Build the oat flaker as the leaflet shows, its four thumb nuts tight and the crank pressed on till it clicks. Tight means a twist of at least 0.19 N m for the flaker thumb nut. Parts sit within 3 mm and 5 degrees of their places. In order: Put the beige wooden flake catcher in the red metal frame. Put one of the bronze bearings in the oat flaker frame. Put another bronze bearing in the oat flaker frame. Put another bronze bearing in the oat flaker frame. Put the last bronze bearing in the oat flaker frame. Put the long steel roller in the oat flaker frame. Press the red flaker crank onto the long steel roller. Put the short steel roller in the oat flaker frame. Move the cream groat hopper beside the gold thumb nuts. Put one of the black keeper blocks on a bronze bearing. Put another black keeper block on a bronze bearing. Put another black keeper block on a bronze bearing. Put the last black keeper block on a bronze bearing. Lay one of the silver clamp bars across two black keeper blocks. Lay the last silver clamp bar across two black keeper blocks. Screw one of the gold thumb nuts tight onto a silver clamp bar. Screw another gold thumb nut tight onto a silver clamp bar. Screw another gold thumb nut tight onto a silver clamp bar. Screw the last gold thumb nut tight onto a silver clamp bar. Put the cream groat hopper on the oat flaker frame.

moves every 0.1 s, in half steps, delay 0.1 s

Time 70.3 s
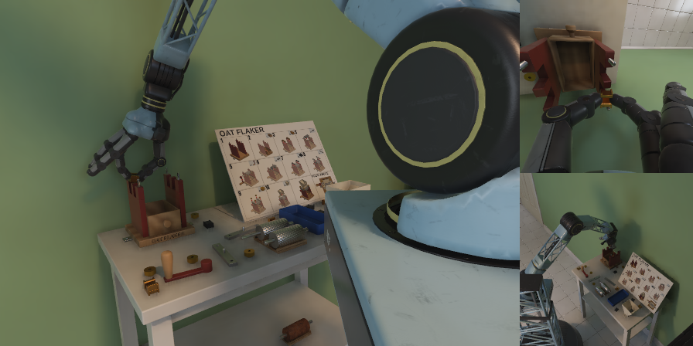C512 R416542469463593500423470445011t500481675i530606672m500516678r470596676e506411401

R501500495
R500500493
R498502492499500491500
R494504494498498480500
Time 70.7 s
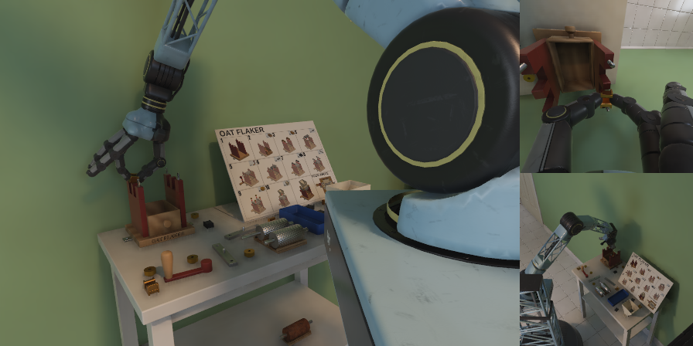C512 R416542469465594500422471445011t500481675i530606672m500516678r470596676e505410400

R489504497497496472500
R490506499498496469500
R490506499499498471500
R493506500497500472500
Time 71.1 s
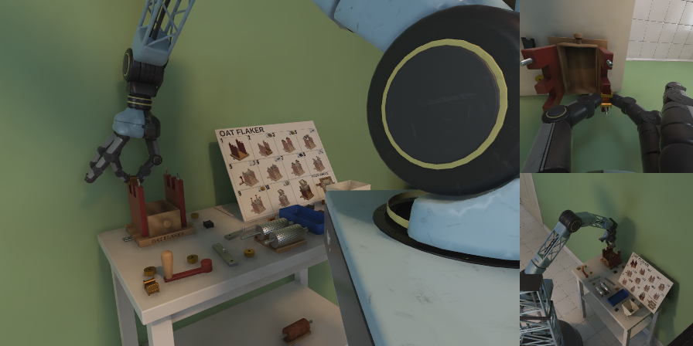C512 R414543469487599497418488443011t500481675i530606672m500516678r470596676e492415397

R496506500499500479500
R498508501501500490500
R501506502
R500510500
